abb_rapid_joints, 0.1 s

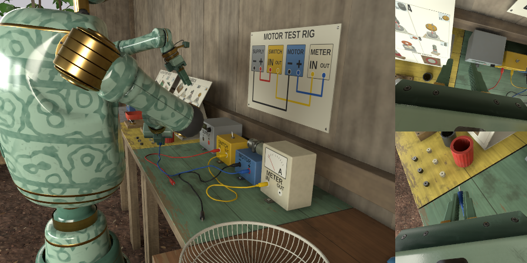R joints 64 -15 -99 80 44 -55 -124, 342 292 36, 25 67 -70, 94 -35 0, 10. L joints 91 77 -70 124 104 -97 -105, 481 353 273, 51 -1 -86, -2 -100 0, 34. Torso joints 327. Base. Camera 44 -893 406, 35 90 -26, 93 -36 0
T_ROB_R: MoveAbsJ [64.0,-15.0,-98.9,80.1,44.3,-55.3,-123.6], vmax, fine, tool0;
T_ROB_R: g_MoveTo 10.3;
T_ROB_L: MoveAbsJ [91.4,77.4,-70.0,124.1,104.2,-96.9,-105.1], vmax, fine, tool0;
T_ROB_L: g_MoveTo 34.3;
Set_torso [327.2];
Set_base [0.0,0.0,0.0];

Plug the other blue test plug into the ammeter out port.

T_ROB_R: MoveAbsJ [65.7,-12.4,-94.4,89.1,46.3,-67.3,-115.4], vmax, fine, tool0;
T_ROB_R: g_MoveTo 0.0;
T_ROB_L: MoveAbsJ [91.6,77.3,-70.0,124.1,104.4,-97.2,-105.0], vmax, fine, tool0;
Set_torso [326.2];
